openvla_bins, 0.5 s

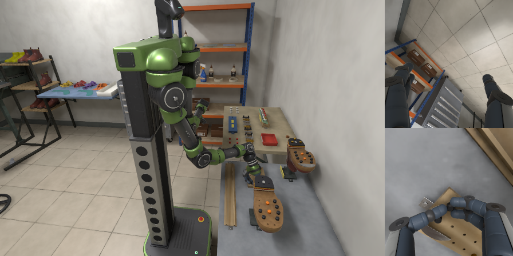R 368 348 1274, 3 88 48, -61 -36 71, 4, tips 0 -11 128, 12 11 130, -12 10 130. L 49 -20 1738, 9 54 84, -78 56 -28, 126, tips 0 75 145, 12 -74 147, -12 -74 147. Base. Camera 1703, -3 -88 -48

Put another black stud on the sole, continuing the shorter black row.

126 119 126 128 128 128 4 128 128 128 128 128 128 128 128 128 128 128 128 128 128 128 255 128 128 128 128 128 128 128 128 128 128 128 128
